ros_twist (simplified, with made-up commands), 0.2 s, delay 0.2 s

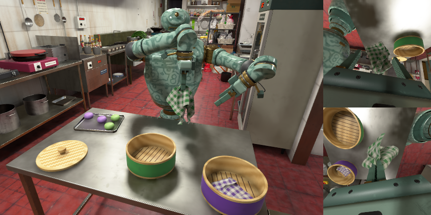R 547 27 285, 0 1 -100, -100 -3 0, 3. L 574 190 241, -29 -61 -74, 91 -42 -1, 90. Base. Camera 1356 -50 554, -91 -2 -42, -2 100 1

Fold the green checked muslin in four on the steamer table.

right_twist: {linear: {x: -0.007, y: 0.005, z: 0.001}, angular: {x: 0.00, y: 0.00, z: -0.62}}
right_gripper: {position: 0.004}
left_twist: {linear: {x: 0.000, y: 0.000, z: 0.000}, angular: {x: 0.00, y: 0.00, z: 0.00}}
left_gripper: {position: 0.090}
cmd_vel: {linear: {x: 0.000, y: 0.000}, angular: {z: 0.00}}
